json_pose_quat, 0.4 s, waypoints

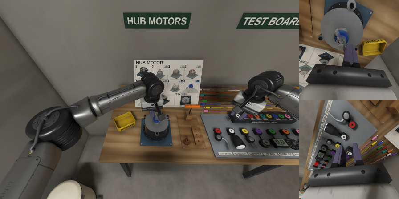R 567 -399 184, 0 0 -100, 71 70 0, 22. L 597 -9 152, 0 0 -100, -17 99 0, 0. Base. Head 0 46. Camera 241 0 611, 70 0 -72, 0 -100 0
{"right": {"position": [0.567, -0.399, 0.184], "rotation": [0.000, 0.384, 0.923, 0.001], "gripper": 0.022}, "left": {"position": [0.597, -0.009, 0.152], "rotation": [0.002, 0.085, -0.996, 0.000], "gripper": 0.000}, "base": [0.000, 0.000, 0.000], "head": [0.000, 0.800]}

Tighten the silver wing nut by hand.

{"right": {"position": [0.566, -0.399, 0.184]}, "left": {"position": [0.611, -0.018, 0.163], "rotation": [0.001, 0.084, -0.996, 0.000]}}
